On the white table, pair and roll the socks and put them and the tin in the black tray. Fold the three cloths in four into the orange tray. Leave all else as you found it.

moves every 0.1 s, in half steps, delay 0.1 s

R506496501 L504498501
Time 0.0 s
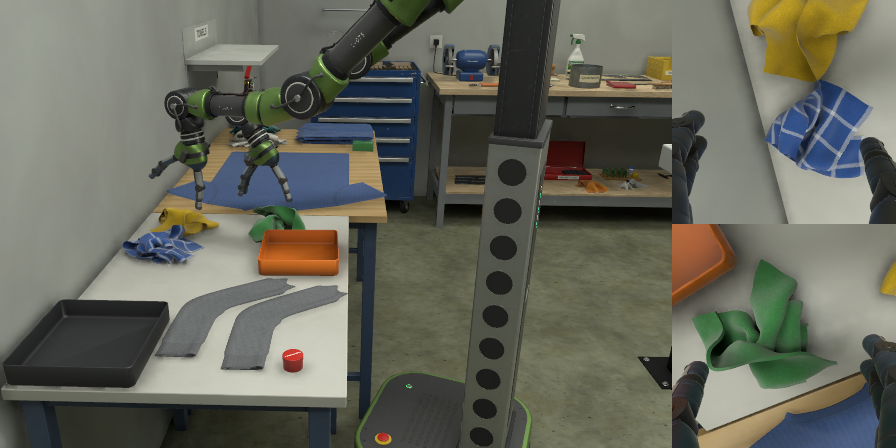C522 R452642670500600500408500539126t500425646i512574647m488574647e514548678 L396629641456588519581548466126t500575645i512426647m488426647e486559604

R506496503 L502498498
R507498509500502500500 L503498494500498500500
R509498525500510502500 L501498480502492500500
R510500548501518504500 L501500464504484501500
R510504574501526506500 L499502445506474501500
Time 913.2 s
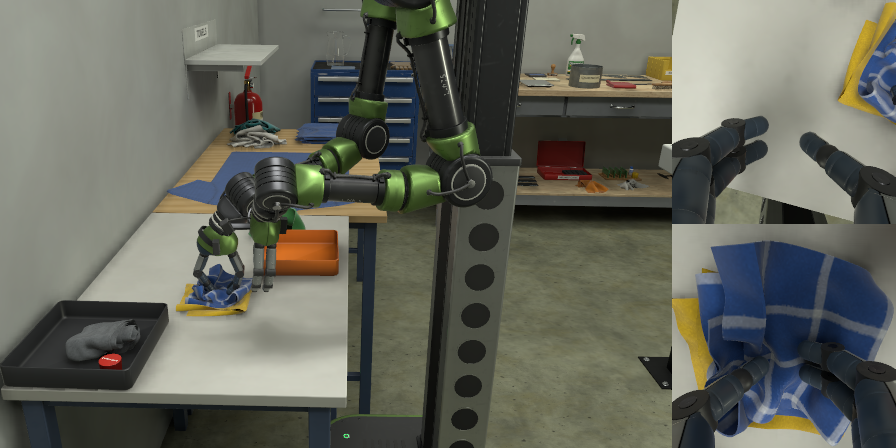C522 R436664567501600500600499510024t500479646i512520647m488520647e518588621 L464637524488599500478497597026t500522646i512478647m488479647e558583527

B489500500
Rm500502500 B489500500
B490500500
B491501500
B491501500
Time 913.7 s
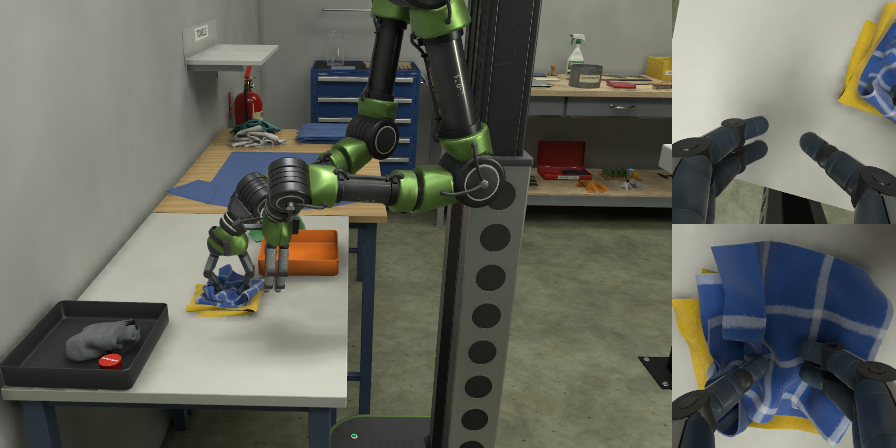C522 R443664566501600500600499510024t500479646i512520647m488520646e525588621 L470637524488599500478497597026t500522646i512478647m488479647e565583526

B492500500
B493500500
Rt500501500 B493500500
B494500500
Rm500501501 B495500500
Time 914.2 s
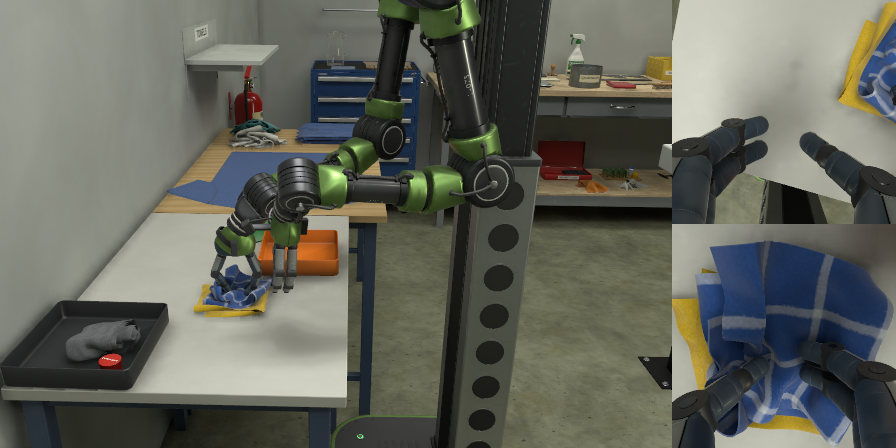C522 R446664566501600500600499510024t500479645i512520647m488520646e528588620 L474637523488599500478497597026t500522646i512478647m488479647e568583526

B497500500
B498500500
hold
B499500500
hold
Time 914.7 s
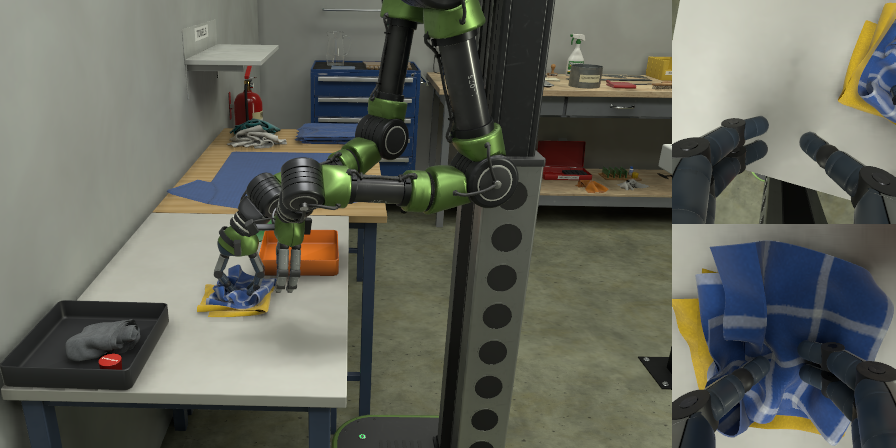C522 R447664566501600500600499510024t500479645i512520647m488520647e530588620 L475637523488599500478497597026t500522646i512478647m488479647e570583526

Rt500499500 B498500500
B497501500
B495501500
Ri500502501 B495500500
B494500500
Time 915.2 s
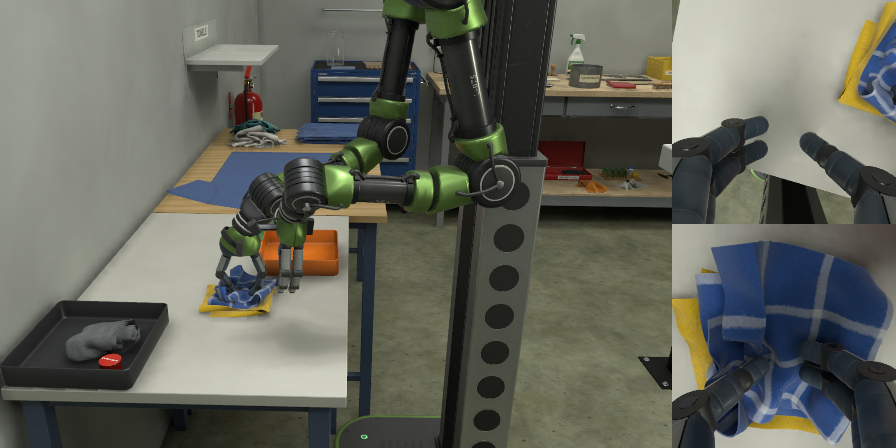C522 R449664566501600500600499510024t500479645i512520647m488520647e531588620 L477637523488599500478497597026t500522646i512478647m488479647e571583526

B493500500
B492500500
B492500500
B491501500
B491501500
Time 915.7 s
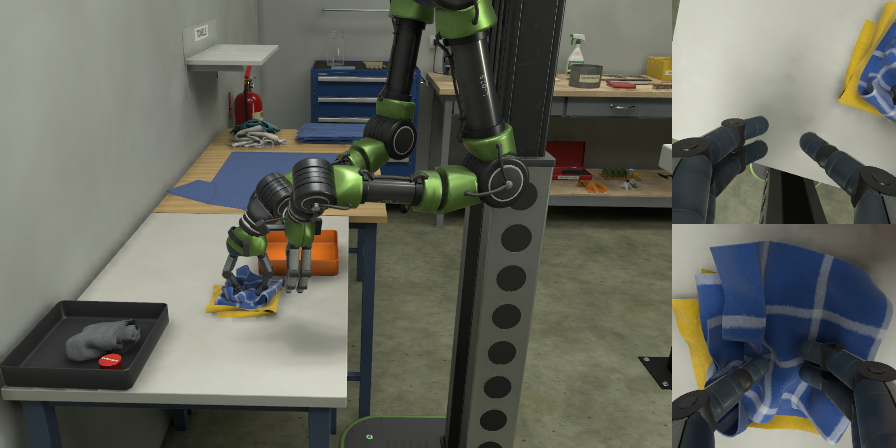C522 R453664566501600500600499510024t500479645i512520647m488520647e535588620 L481637523488599500478497597026t500522646i512478647m488479647e575583526

Rt500501500 B490500500
B490500500
Ri500503501 B489500500
B489501499
Rm500502500 B489501500
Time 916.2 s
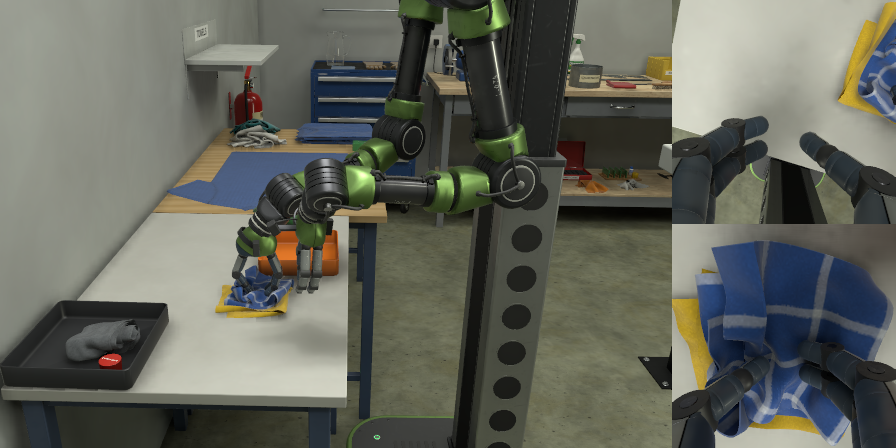C522 R459664566501600500600499509024t500479645i512520647m488520647e541588620 L487637523488599500478497597026t500522646i512478647m488479647e581583526

B489500500
B489500500
B490500500
B490501500
B490500500
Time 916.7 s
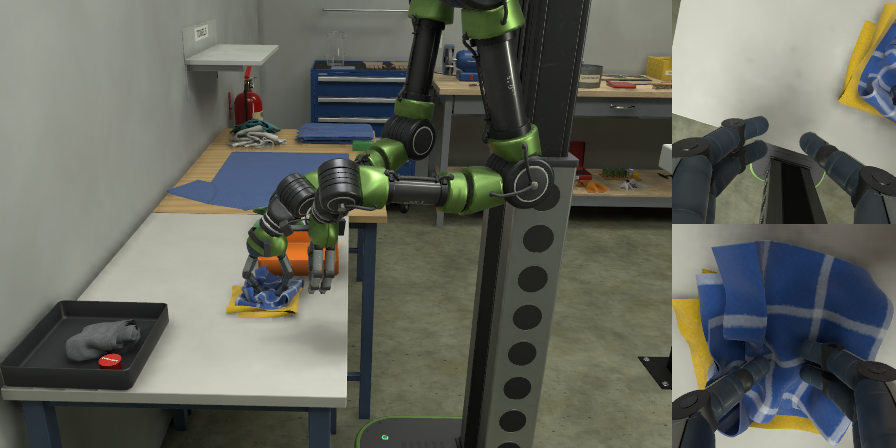C522 R464664565501600500600499510024t500479645i512520647m488520646e546588619 L492637522488599500478497597026t500522646i512478647m488479647e586583525

Rt500499500 B491500500
Ri500502500 B492500500
Rm500501501 B492501500
B493501500
B494500500
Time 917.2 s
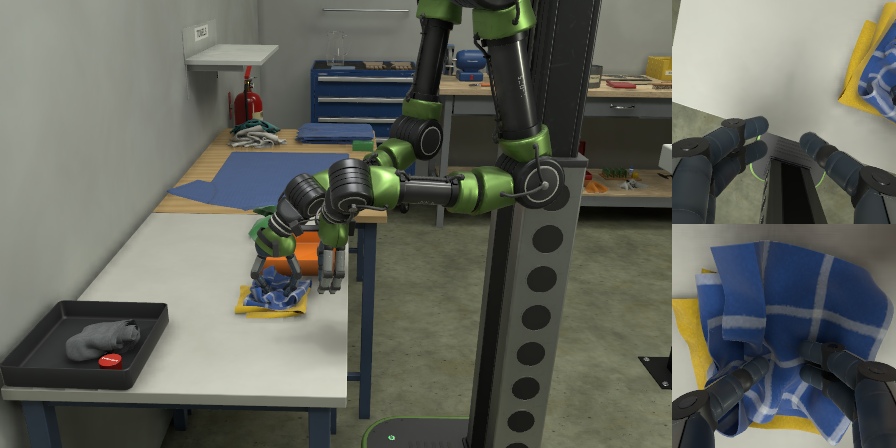C522 R469664565501600500600499509024t500479645i512520646m488520647e551588619 L496637522488599500478497597026t500522646i512478647m488479647e591583525

B494500500
Ri500502501 B495500500
B497500500
B498500500
hold
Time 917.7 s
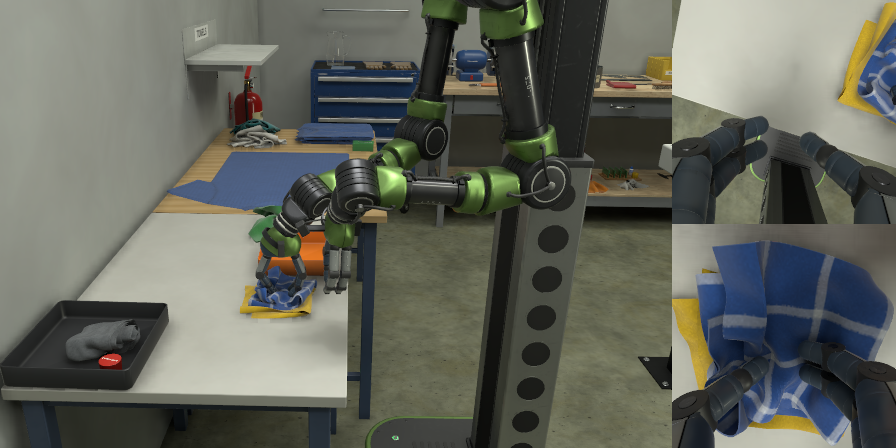C522 R471664565501600500600499509024t500479645i512520646m488520647e553588619 L499637522488599500478497597026t500522646i512478647m488479647e593583525

hold
B499500500
Ri500502501 B498500500
Rm500502500 B497500500
Rt500501500 B496500500
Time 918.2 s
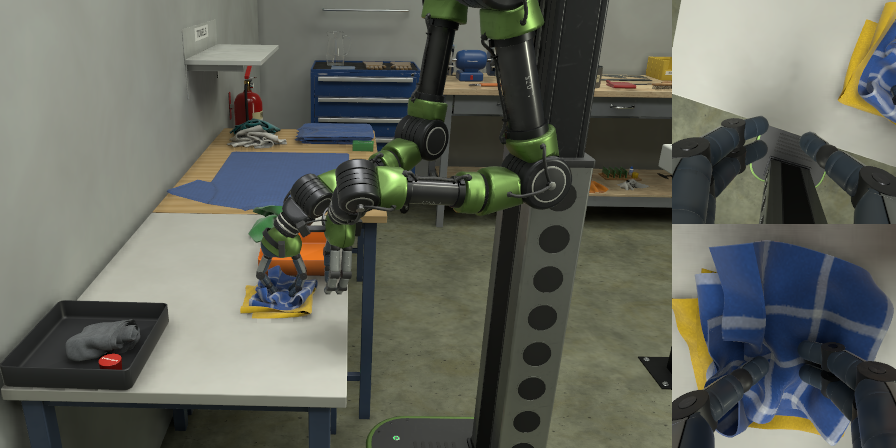C522 R472664565501600500600499509024t500479645i512520646m488520647e554588619 L499637522488599500478497597026t500522646i512478647m488479647e594583525

B495500500
B494500500
B493501500
Ri500502501 B492501500
B492500500
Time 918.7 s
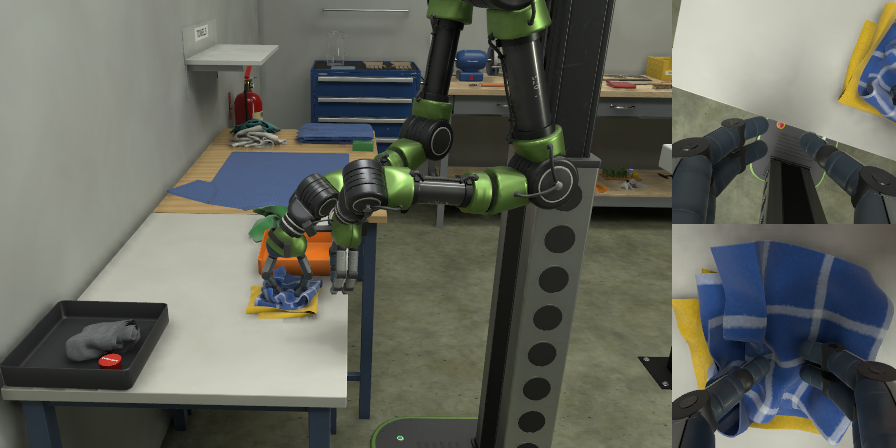C522 R475664565501600500600499509024t500479645i512520647m488520646e557588619 L503637522488599500478497597026t500522646i512478647m488479647e597583525

B491500500
B490500500
Rt500499500m500501500 B490501500
B490501500
B489500500
